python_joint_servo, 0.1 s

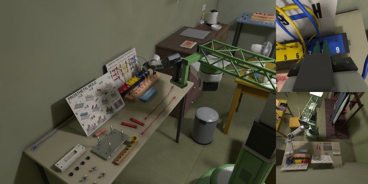R joints 42 83 -103 71 72 -38 23, 1096 -103 54, 62 17 -76, 28 -96 1, 11. Torso joints 362. Base. Camera -275 1103 1086, 63 -53 -57, -65 -76 -1
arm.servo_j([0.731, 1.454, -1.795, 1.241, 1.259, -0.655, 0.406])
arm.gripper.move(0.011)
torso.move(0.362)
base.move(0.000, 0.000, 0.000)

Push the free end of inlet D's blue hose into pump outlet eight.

arm.servo_j([0.733, 1.456, -1.795, 1.246, 1.248, -0.653, 0.414])
arm.gripper.move(0.000)
